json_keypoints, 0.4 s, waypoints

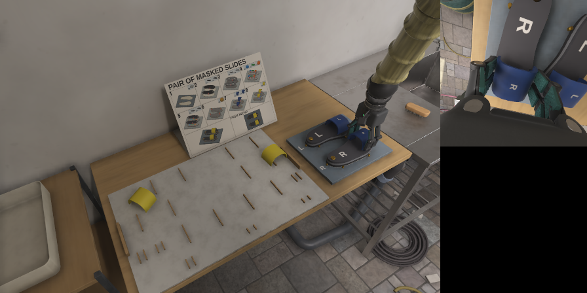R 283 -762 77, 0 1 -100, 79 -61 0, 70. Base. Camera 392 133 853, 33 -62 -71, -91 -41 -7
{"arm": {"points": [282.9, -763.2, 196.7, 247.8, -734.9, 76.8, 318.9, -789.7, 76.7]}, "base": [0.0, 0.0, 0.000]}

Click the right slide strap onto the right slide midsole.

{"arm": {"points": [282.8, -763.0, 192.7, 251.0, -737.9, 72.7, 315.7, -786.8, 72.8]}, "base": [-0.3, 0.1, 0.000]}
